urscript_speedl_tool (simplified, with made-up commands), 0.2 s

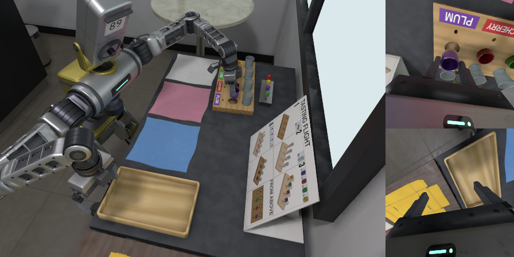R -248 683 391, 0 100 0, 43 0 90, 110. L 201 791 979, 25 97 -6, 22 1 98, 44. Base. Camera 1665, 1 73 68, 100 -1 0

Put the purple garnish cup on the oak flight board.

right: speedl(in_tool([0.000, 0.000, 0.000, 0.00, 0.00, 0.00]), a=5)
right: rq_move(0)
left: speedl(in_tool([0.010, 0.016, 0.058, 0.01, 0.00, -0.01]), a=5)
left: rq_move(162)
set_base([0.000, 0.000, 0.00])
